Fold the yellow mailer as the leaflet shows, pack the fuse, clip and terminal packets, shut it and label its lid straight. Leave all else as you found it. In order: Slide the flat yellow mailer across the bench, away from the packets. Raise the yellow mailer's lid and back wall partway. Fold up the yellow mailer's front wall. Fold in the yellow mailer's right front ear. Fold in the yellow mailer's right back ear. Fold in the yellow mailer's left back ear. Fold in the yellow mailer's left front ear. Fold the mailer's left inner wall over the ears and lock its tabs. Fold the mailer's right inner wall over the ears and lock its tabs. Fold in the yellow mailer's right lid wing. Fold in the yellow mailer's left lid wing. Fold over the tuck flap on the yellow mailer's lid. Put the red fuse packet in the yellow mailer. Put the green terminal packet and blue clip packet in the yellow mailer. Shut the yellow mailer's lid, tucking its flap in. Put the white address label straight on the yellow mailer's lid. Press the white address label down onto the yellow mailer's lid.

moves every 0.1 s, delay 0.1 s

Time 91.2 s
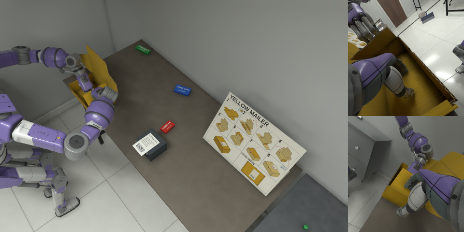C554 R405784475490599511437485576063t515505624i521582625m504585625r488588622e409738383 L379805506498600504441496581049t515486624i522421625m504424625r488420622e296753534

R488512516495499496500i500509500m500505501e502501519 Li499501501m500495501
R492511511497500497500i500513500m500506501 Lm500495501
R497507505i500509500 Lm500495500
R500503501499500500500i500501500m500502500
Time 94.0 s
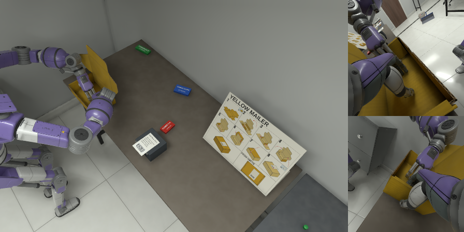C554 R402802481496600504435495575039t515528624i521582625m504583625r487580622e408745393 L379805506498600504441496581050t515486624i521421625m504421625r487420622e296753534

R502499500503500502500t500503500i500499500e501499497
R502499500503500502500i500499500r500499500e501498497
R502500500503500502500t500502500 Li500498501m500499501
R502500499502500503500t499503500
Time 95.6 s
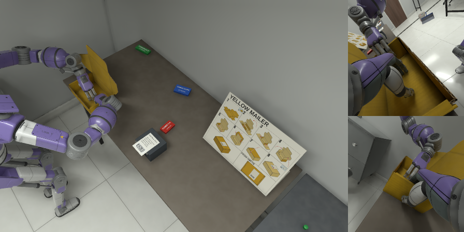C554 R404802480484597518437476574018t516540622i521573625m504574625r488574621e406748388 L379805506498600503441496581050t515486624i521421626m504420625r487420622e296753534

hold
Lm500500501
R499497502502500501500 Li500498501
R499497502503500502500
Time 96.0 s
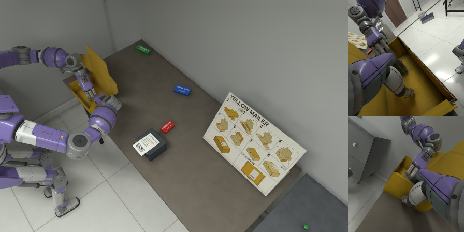C554 R404802480485597518437476574017t516540622i521572625m504573624r488573621e406748388 L379805506498600504441496581050t515486624i521421625m504420625r487420622e296753534

R499496502503500503500r500496499
R498496503503500503500t503527487i499485496m500494498
R498496503
Rt503527487r500496499 Li499496501
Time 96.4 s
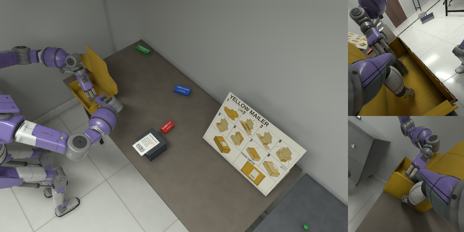C554 R404802480482596521438472573013t516541622i521570625m504571624r488571621e406749387 L379805506498600504441496581050t515486624i521422625m504421625r487420622e296753534

Ri500486496m500495499
Ri500486496m501495499
Rt503527487m501495499 Li499495500
Rr500497500 Li499494500m501498500
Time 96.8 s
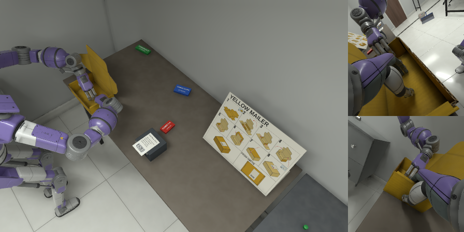C554 R404802480482596522438472573010t516543622i521567624m504569624r488570621e406749387 L379805506498600504441496581049t515486624i521422626m504422625r487420622e296753534

R498496503501499501500t503527486i500487496m500495499
Rt503527486i500487496r500497500 Lm501497501
Rt503527486m500495499r500496499 Li499493501
Ri499488496
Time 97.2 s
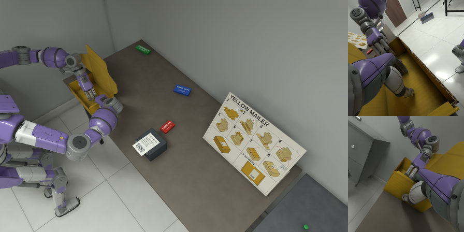C554 R404802480482596522438472573006t516544623i521565624m504566623r488568621e405749387 L379805506498600504441496581049t515486624i521422625m504422625r487420622e296753534

Rt503528486i499488496m500495499r500497500 Lm500497501
hold
R497496504501500501500 Li500492501m500497501
R498496503502500502500m500496498r500497499
R498496503503500503500r500496499
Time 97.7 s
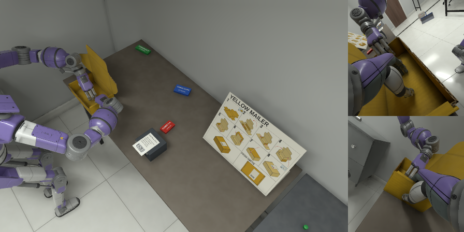C554 R404802480481596522438471573004t515545623i521564624m504565624r487566621e405749387 L379805506498600504441496581049t515486624i521422625m504421625r487420622e296753534

R498495503504500503500 Lm500496501
R498495504503499503500r501496499 Li500491501
hold
hold
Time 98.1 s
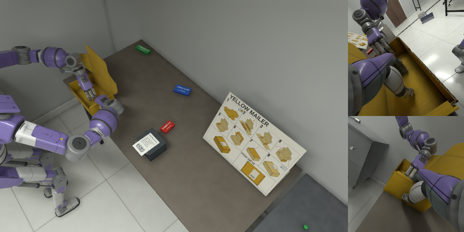C554 R404802480479595525438467572005t515545623i521564624m504565624r487566621e405750387 L379805506498600504441496581050t515486624i521422625m504421625r487420622e296753534

R497495504502500501500
Lm499497501
Li499491500
Li499490500
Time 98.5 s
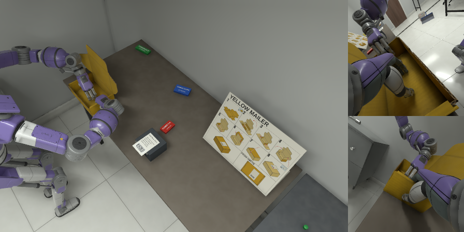C554 R404802480479594525438467572005t515544623i521564624m504565624r488566621e405750387 L379805506498600504441496581050t515486624i521422625m504420625r487420622e296753534

L500505500502497502500
L502496500502493502500
R503495508 L509492505502493501500
R514497514 L517494513i500497500
R524499521 L524499520i501505500
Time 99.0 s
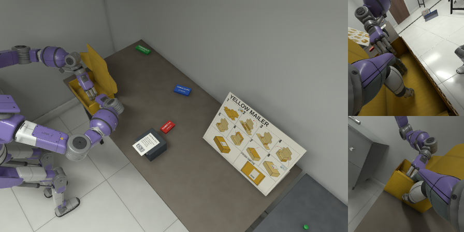C554 R404801481478594525438467571004t516546623i521565624m504566624r488566621e405750388 L380803507496600505436494577055t515486624i520413626m504420626r487420622e296752535

R529499526t503525486m500494497r500496499 L529501525i501508500m500499500
R528499525 L529501525
R524499521 L526500522i500504500
R517499515 L517503514
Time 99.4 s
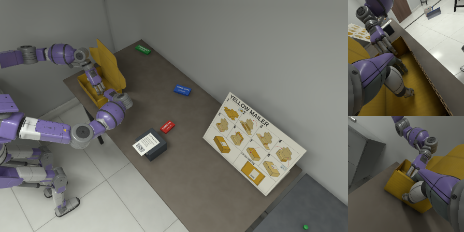C554 R415801491477594525438466571004t516546623i521565624m504565623r488566621e405750404 L392803517496600505435494576052t515486624i521419626m504419626r487420622e307750531

L507507506m501500500
L501510502i500501500
L499512500i500501500
L499512500i500502500
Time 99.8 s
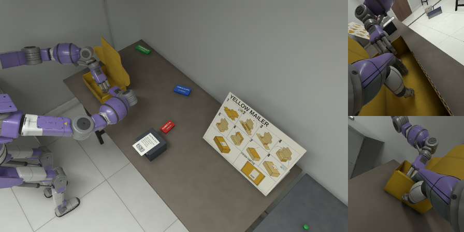C554 R420801495478594525438467571005t516545623i520565624m504565623r487565621e405749411 L396805520496600505436494576051t515486624i521420626m504419625r487420622e313749528

L498511501i499501500
Rt502527486r500496498 Lm500499501
L497510502
hold
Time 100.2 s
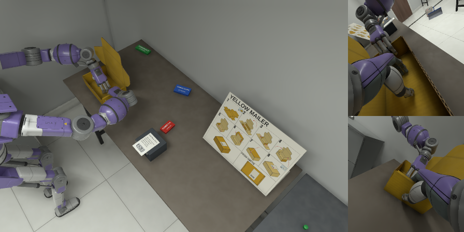C554 R420802494478594525438467572005t516545623i520565624m504565623r487565621e404749411 L397805520497600504436496576049t515486624i522422625m504421625r487420622e313749528

Li499499501
Lm499498501
R500500500500500500500 Li498499501
Li498498500
hold
L498510502502499502500m500498501
R500500500500500500500 Li499498501
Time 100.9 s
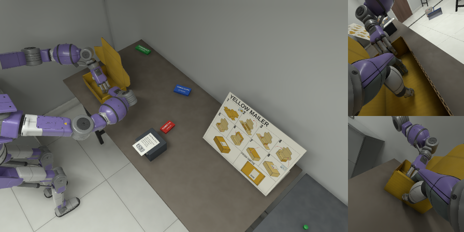C554 R420802494479595524438468572005t515545623i520565624m504565623r487565621e405749412 L397805520497600503436496577050t515486624i521422625m504421625r487420622e313749528

Lm500497501
hold
hold
R501500500500500500500 Li499498501
hold
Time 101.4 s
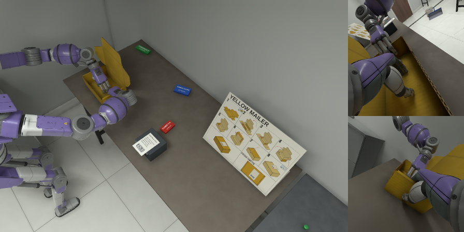C554 R420802494479595524438469572004t515545623i520565624m504565623r487565621e405749412 L397805520497600503435496576050t515486624i521421625m504421625r487420622e313749528

Rt502526487i500487497m501493498 Li500497500
hold
R500500501t501521490i500490497m500494498
Rt500508497i500496499m500498499r500499500 L498510501
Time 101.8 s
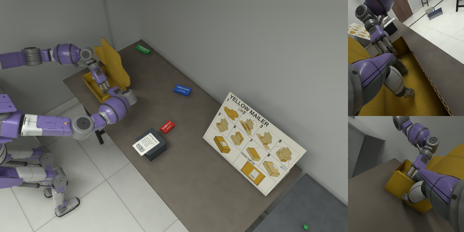C554 R420802494480595523438469572004t515545623i521565625m504565624r487565621e405749412 L397805520497600503435496576051t515486624i521421625m504420625r487420622e313749528

Rt500500499i500501500m499501500r500501500
Rt500499500i500502500m500502500
R501501500t500499500i500502500m500502500r500502500
Rt500499500i500502500m500503500r500503500 Li500497501
Rt500499500i500502500r500503500
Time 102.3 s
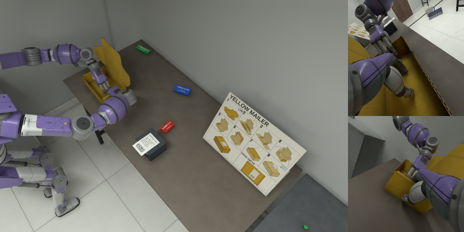C554 R420802494480595523438469572010t515542624i521567625m504567624r487567621e405749412 L397805520497600503435496576050t515486624i521421625m504420625r487420622e313749528

Rt500498499 Lm500499502
Rt500499499m500499499r500499500
Rt500496500i500499500m500498500r500497500
R500500501t500490501m500498501
